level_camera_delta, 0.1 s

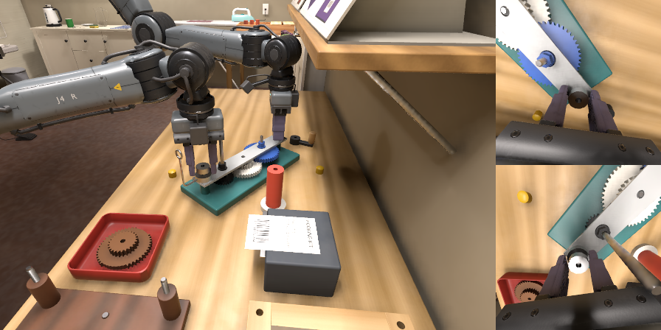R -97 320 487, 0 100 0, 98 0 18, 34. L 83 333 683, 0 100 0, 2 0 100, 34. Base. Camera 409, 0 54 84, 100 0 0

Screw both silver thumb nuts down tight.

R500500500500515500487 L500500500500517500488 B500500500
